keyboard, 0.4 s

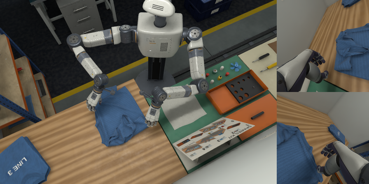R -333 1264 484, -7 100 -3, -56 -7 -83, 43, tips 15 18 124, 21 76 125, 4 76 125, -13 76 122, -28 78 109. L 23 1241 385, 0 100 4, 38 -4 92, 30, tips 16 -27 123, 21 -71 125, 4 -74 124, -12 -75 122, -28 -77 109. Base. Camera 2201, -4 91 42, 100 4 0

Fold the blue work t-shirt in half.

R> d24 f12 s51 i3 q11 l1 x7 thumb 1 1 0 index 0 -3 1 middle 0 -3 0 L> a6 f16 s6 i1 q7 l1 z11
